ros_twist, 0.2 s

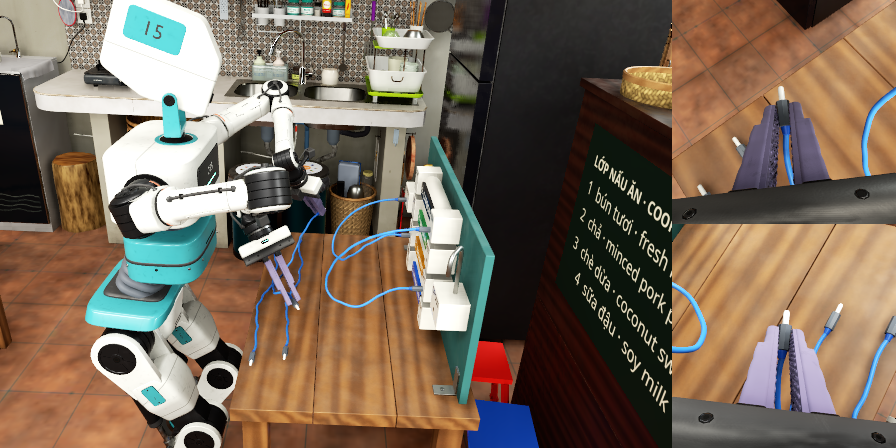R 374 -165 110, 50 -42 -76, -85 -40 -34, 12. L 406 319 123, 36 49 -79, 87 -49 9, 12. Base. Camera 493 -1318 885, -2 90 -44, 100 4 4

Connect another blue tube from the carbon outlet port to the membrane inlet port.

right_twist: {linear: {x: 0.017, y: 0.238, z: 0.052}, angular: {x: 0.18, y: -0.24, z: 0.53}}
right_gripper: {position: 0.000}
left_twist: {linear: {x: 0.028, y: -0.076, z: 0.145}, angular: {x: -0.04, y: -0.10, z: -0.56}}
left_gripper: {position: 0.000}
cmd_vel: {linear: {x: 0.000, y: 0.000}, angular: {z: 0.00}}
